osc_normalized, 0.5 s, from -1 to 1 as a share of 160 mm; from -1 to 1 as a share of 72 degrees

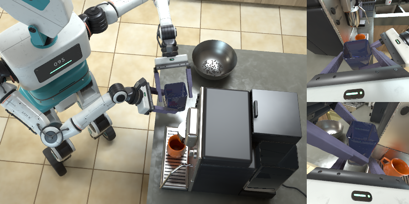R 497 292 1048, 42 73 -54, 87 -50 0, 70. L 507 296 1105, 71 -41 -57, -50 -86 0, 113. Camera 1037 -273 2421, -38 32 -87, 64 77 1

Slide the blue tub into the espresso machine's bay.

[0.103, -0.111, 0.013, -0.002, 0.001, -0.007, -0.01, -0.186, 0.111, 0.146, 0.000, 0.000, 0.000, -0.76]
